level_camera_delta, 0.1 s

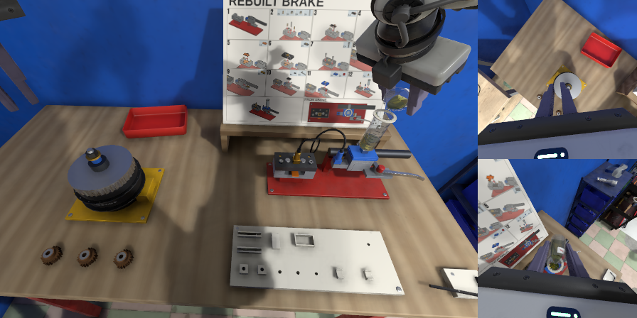R 315 247 375, 54 77 34, 53 0 -85, 41. L -343 194 304, -19 97 18, 70 1 71, 17. Base. Head 0 48. Camera 481, 0 74 67, 100 0 0

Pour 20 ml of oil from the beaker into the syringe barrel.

R500500500498500503497 L500500500 B500500500 E500500
